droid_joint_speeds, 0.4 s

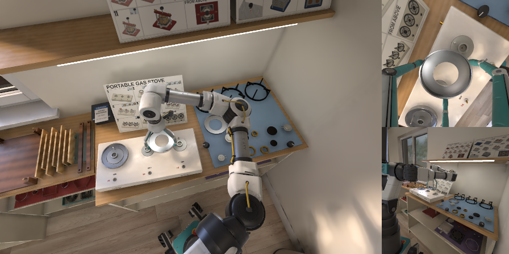R joints 95 48 -76 98 -90 103 81, 538 -183 931, 0 0 -100, -86 51 0, 134, tips 0 -72 200, 64 38 199, -63 37 199. Torso joints 259. Base. Head -39 60. Camera 134 -51 1765, 38 -31 -87, -63 -77 0

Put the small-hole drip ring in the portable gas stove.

[0.00, -0.39, -0.03, -0.25, -0.06, -0.02, 0.13, 0.32, 0.000, 0.000, 0.000, 0.000, 0.000, 0.000, 0.000, 0.000, 0.000, 0.000, 0.000, 0.000, 0.000, 0.00, 0.00]
